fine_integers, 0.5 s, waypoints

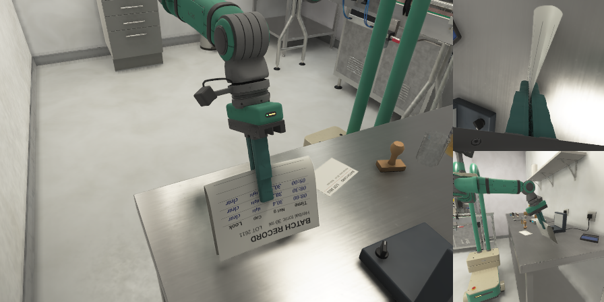R 562 522 1010, 4 41 -91, -10 -91 -41, 2. Camera 843 878 1445, -39 -70 -60, -87 49 0
56217,52191,101026,-27154,1430,-308,181

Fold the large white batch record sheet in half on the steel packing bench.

56391,52041,100995,-27170,1371,-289,0
